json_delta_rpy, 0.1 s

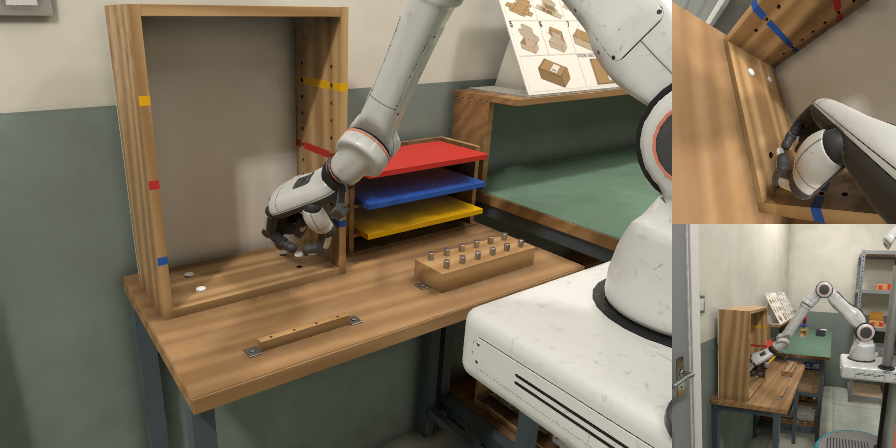R 719 92 46, 28 -22 -94, 76 65 7, 0, tips 24 50 154, 26 81 157, 9 62 100, -14 58 89, -30 56 80. Base. Camera -181 561 480, 80 -49 -35, -52 -85 0

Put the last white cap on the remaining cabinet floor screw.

{"arm": {"position": {"x": 0.4, "y": -0.5, "z": -3.1}, "rotation": {"roll": -0.1, "pitch": 0.0, "yaw": -0.3}}}
